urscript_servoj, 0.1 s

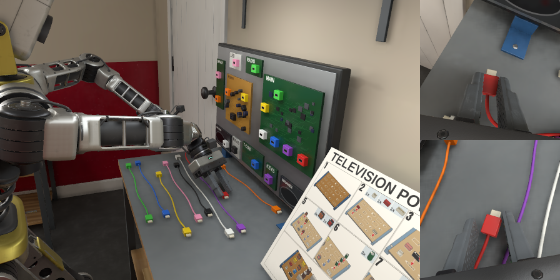R joints 79 -6 -108 47 -121 100 -49, 553 -103 18, 20 -68 -71, -96 -28 0, 30. L joints 97 37 -124 95 -142 47 -88, 602 199 49, 71 2 -71, 3 -100 0, 17. Torso joints 390. Base. Camera 39 -873 524, 48 80 -35, 86 -51 1
servoj([1.3823, -0.1083, -1.8892, 0.8215, -2.1088, 1.7438, -0.8531]) # right
rq_move(185) # right
servoj([1.6876, 0.6463, -2.1652, 1.6563, -2.4705, 0.8132, -1.5400]) # left
rq_move(216) # left
set_torso([0.390])
set_base([0.000, 0.000, 0.0000])

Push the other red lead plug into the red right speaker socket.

servoj([1.3795, -0.1102, -1.8909, 0.8159, -2.1106, 1.7393, -0.8555]) # right
rq_move(255) # left
